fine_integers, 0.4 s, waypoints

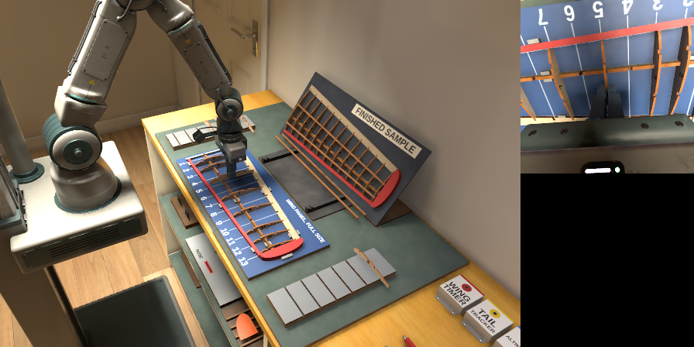R 441 -50 55, 0 0 -100, 1 100 0, 2. Base. Camera 66 -926 801, 37 69 -62, 89 -46 2
44088,-4960,5510,230,31381,-18,201,0,0,0

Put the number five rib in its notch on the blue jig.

43992,-4877,4756,159,31387,-22,0,-3,2,0
